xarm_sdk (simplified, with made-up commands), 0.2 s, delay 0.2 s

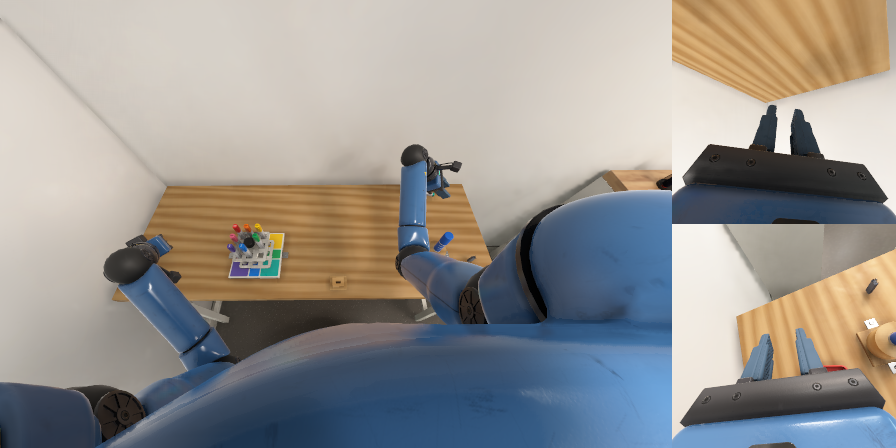R 495 -540 158, -19 -69 -70, -91 39 -14, 34. L 517 419 187, 64 29 -71, -42 91 0, 23. Base. Camera 97 -18 792, 50 -14 -86, -27 -96 0
right.set_servo_cartesian([495.0, -539.6, 158.0, -168.8, -44.3, -120.9])
right.set_gripper_position(305)
left.set_servo_cartesian([517.1, 419.4, 186.8, -179.7, 44.8, -155.1])
left.set_gripper_position(206)
base.move(0.0, 0.0, 0.0)

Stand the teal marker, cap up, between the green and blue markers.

right.set_servo_cartesian([494.3, -539.8, 158.3, -168.8, -44.2, -121.0])
left.set_servo_cartesian([516.6, 419.1, 187.2, -179.7, 44.8, -155.1])
base.move(39.5, 17.9, 2.8)
